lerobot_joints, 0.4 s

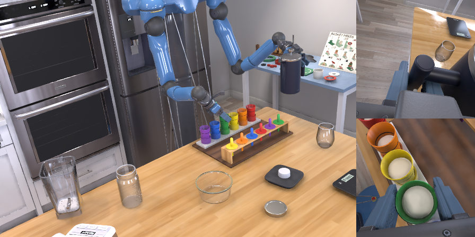R joints -2 8 101 39 -95 112, 511 -63 116, 14 63 -77, 98 -21 0, 53. L joints 30 13 122 25 -76 -17, 599 409 320, 88 4 -47, 7 -100 5, 24. Torso joints 826. Base. Camera 2049 -1092 1049, -81 39 -44, 48 87 -11
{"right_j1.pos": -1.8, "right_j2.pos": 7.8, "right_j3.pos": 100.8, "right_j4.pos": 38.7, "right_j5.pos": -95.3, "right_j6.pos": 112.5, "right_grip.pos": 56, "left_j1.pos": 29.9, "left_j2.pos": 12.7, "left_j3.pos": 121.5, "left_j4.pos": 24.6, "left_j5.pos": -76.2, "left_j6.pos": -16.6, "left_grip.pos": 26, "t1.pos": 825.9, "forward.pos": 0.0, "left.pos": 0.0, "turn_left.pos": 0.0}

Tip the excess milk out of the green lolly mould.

{"right_j1.pos": -1.8, "right_j2.pos": 9.6, "right_j3.pos": 107.0, "right_j4.pos": 39.5, "right_j5.pos": -101.5, "right_j6.pos": 117.5, "right_grip.pos": 47, "left_j1.pos": 30.3, "left_j2.pos": 12.7, "left_j3.pos": 121.9, "left_j4.pos": 25.6, "left_j5.pos": -76.8, "left_j6.pos": -15.5, "left_grip.pos": 0, "t1.pos": 826.3, "forward.pos": 0.1, "left.pos": -0.1, "turn_left.pos": 0.0}
